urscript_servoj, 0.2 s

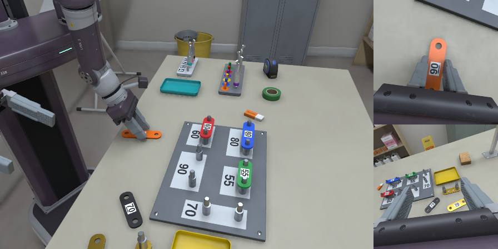R joints 21 -4 60 108 -54 -57 -160, 479 -184 260, 83 42 -38, 42 -90 -8, 94. L joints -28 52 20 122 -135 35 22, 369 126 18, 37 27 -89, 58 -81 0, 31. Torso joints 750. Camera 895 -271 557, -52 58 -63, 76 65 -2
servoj([0.3598, -0.0756, 1.0410, 1.8861, -0.9440, -1.0018, -2.7985]) # right
rq_move(0) # right
servoj([-0.4951, 0.9037, 0.3533, 2.1241, -2.3529, 0.6157, 0.3822]) # left
rq_move(170) # left
set_torso([0.750])

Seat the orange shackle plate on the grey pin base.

servoj([0.3590, -0.0747, 1.0406, 1.8851, -0.9435, -1.0009, -2.7978]) # right
servoj([-0.4923, 0.9055, 0.3539, 2.1224, -2.3546, 0.6157, 0.3807]) # left
rq_move(197) # left
